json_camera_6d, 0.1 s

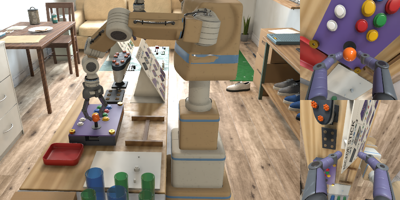R -54 -339 1703, 2 91 42, 100 -6 7, 38, tips 0 -27 146, 0 27 147. L -236 70 1363, 2 91 42, 80 -27 54, 29, tips 0 22 146, 0 -23 146. Base. Camera 749, -2 -90 -43
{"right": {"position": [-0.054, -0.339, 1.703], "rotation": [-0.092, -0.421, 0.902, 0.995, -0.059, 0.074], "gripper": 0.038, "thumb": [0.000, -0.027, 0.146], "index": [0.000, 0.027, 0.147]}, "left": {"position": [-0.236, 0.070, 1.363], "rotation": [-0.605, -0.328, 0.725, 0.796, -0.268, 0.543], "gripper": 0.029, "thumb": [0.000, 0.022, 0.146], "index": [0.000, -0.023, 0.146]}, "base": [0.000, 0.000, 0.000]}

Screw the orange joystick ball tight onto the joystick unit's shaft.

{"right": {"position": [-0.054, -0.339, 1.703], "rotation": [-0.092, -0.422, 0.902, 0.995, -0.060, 0.074], "gripper": 0.038, "thumb": [0.000, -0.027, 0.146], "index": [0.000, 0.027, 0.147]}, "left": {"position": [-0.236, 0.070, 1.363], "rotation": [-0.609, -0.327, 0.723, 0.793, -0.270, 0.546], "gripper": 0.029, "thumb": [0.000, 0.023, 0.146], "index": [0.000, -0.024, 0.146]}, "base": [0.000, 0.000, -0.001]}
